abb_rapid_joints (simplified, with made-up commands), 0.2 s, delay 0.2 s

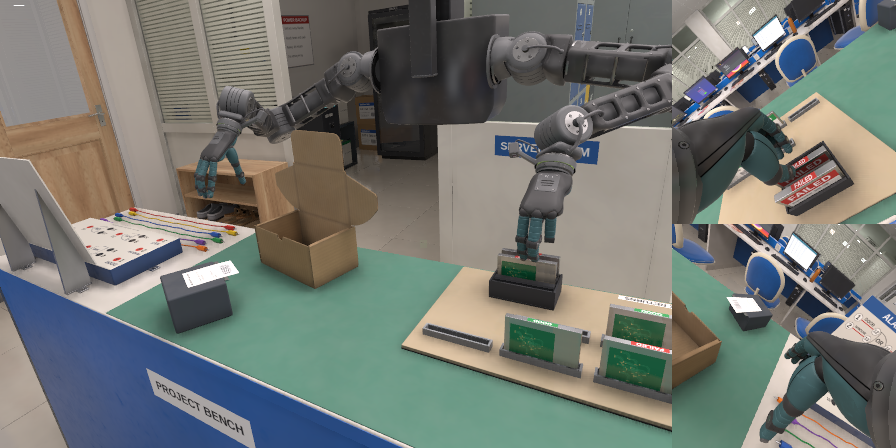R joints 21 60 -13 116 50 -79 29, 532 -365 171, 0 0 -100, 100 0 0, 96, tips 15 -12 123, 21 106 124, 4 106 125, -13 107 122. L joints 28 82 -43 122 46 -50 50, 501 365 102, 7 0 -100, -100 1 -7, 18, tips 15 -30 125, 24 -63 126, 6 -63 125, -10 -42 57. Torso joints 324. Base. Camera 1264 507 465, -75 -55 -36, -56 82 -10
T_ROB_R: MoveAbsJ [21.0,60.0,-12.6,116.1,50.1,-78.9,29.2], v10, fine, tool0;
T_ROB_R: g_MoveTo 96.0;
T_ROB_R: Set_thumb [14.9,-12.0,123.1];
T_ROB_R: Set_index [21.1,105.6,124.2];
T_ROB_R: Set_middle [3.9,106.3,125.3];
T_ROB_R: Set_ring [-12.6,106.7,121.6];
T_ROB_L: MoveAbsJ [27.8,82.4,-42.6,121.7,46.3,-50.5,49.5], v10, fine, tool0;
T_ROB_L: g_MoveTo 17.8;
T_ROB_L: Set_thumb [14.9,-30.0,124.9];
T_ROB_L: Set_index [24.1,-63.1,125.5];
T_ROB_L: Set_middle [6.2,-62.6,125.5];
T_ROB_L: Set_ring [-9.7,-41.9,56.8];
Set_torso [324.0];
Set_base [0.0,0.0,0.0];

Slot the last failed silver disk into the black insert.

T_ROB_L: MoveAbsJ [33.6,76.1,-40.7,105.3,58.2,-51.3,30.6], v400, fine, tool0;
T_ROB_L: g_MoveTo 16.5;
T_ROB_L: Set_thumb [14.9,-31.0,124.9];
T_ROB_L: Set_index [24.0,-63.0,125.5];
T_ROB_L: Set_middle [6.2,-62.4,125.5];
T_ROB_L: Set_ring [-9.7,-40.6,63.5];
